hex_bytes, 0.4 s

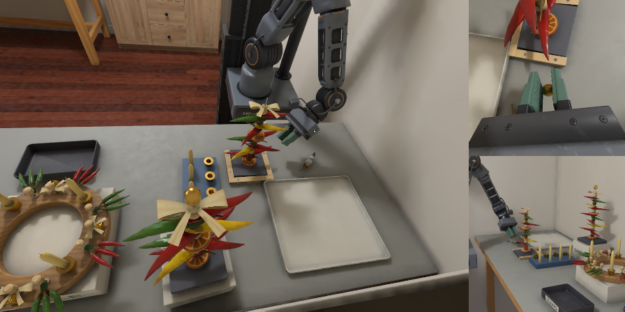R 234 507 484, -61 71 -34, -48 1 88, 17. Base. Camera 1392, 10 78 61, 99 -13 0

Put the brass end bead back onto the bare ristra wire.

B407F84BB86780179EEB3800800800
